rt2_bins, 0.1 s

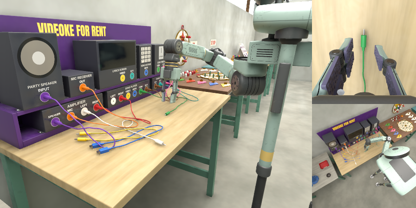R 558 103 83, -1 16 -99, 100 4 0, 38. Base. Camera 102 976 369, 49 -82 -31, -86 -52 1

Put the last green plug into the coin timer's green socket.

0 128 126 123 128 128 127 175 128 128 128
